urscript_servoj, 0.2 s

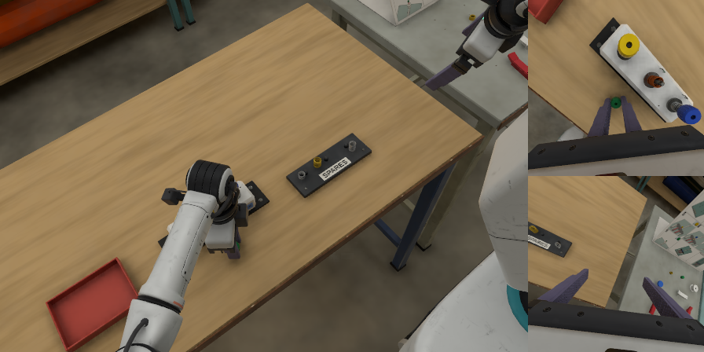R joints 71 70 -41 119 -107 106 22, 466 -388 202, 44 -15 -88, 20 -94 26, 128. L joints 82 35 -84 91 -96 91 106, 500 170 15, 0 0 -100, 78 -63 0, 23. Torso joints 328. Base. Camera 126 289 860, 47 -27 -84, -61 -79 -9
servoj([1.2362, 1.2296, -0.7182, 2.0768, -1.8660, 1.8570, 0.3889]) # right
rq_move(0) # right
servoj([1.4340, 0.6179, -1.4675, 1.5823, -1.6779, 1.5953, 1.8522]) # left
rq_move(208) # left
set_torso([0.328])
set_base([0.000, 0.000, 0.0000])

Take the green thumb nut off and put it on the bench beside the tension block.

servoj([1.2359, 1.2302, -0.7182, 2.0779, -1.8666, 1.8562, 0.3894]) # right
servoj([1.4292, 0.6186, -1.4690, 1.5825, -1.6824, 1.5895, 1.8550]) # left
rq_move(255) # left
